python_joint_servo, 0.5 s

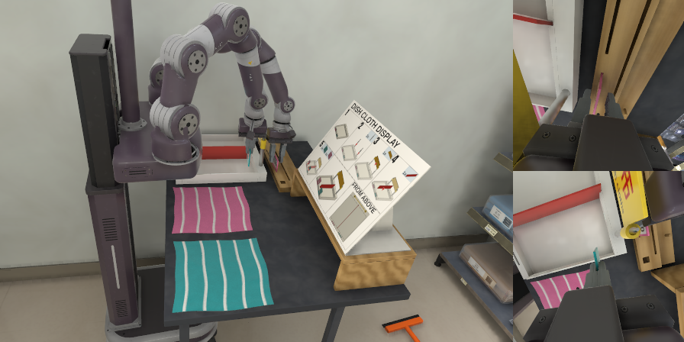R joints -31 11 40 105 33 18 -80, 340 26 142, 3 22 -98, 99 -17 -1, 3. L joints -10 44 25 82 16 32 83, 472 82 61, -7 -13 -99, 100 -7 -6, 29. Torso joints 743. Base. Camera -5 -1104 767, 27 81 -52, 96 -26 9
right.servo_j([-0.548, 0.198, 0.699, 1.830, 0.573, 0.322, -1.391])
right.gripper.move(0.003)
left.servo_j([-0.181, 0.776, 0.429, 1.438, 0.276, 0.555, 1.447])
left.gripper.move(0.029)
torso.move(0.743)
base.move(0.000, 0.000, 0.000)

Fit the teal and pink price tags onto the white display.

right.servo_j([-0.554, 0.204, 0.696, 1.825, 0.572, 0.321, -1.384])
right.gripper.move(0.000)
left.servo_j([-0.181, 0.742, 0.422, 1.458, 0.267, 0.577, 1.457])
left.gripper.move(0.000)
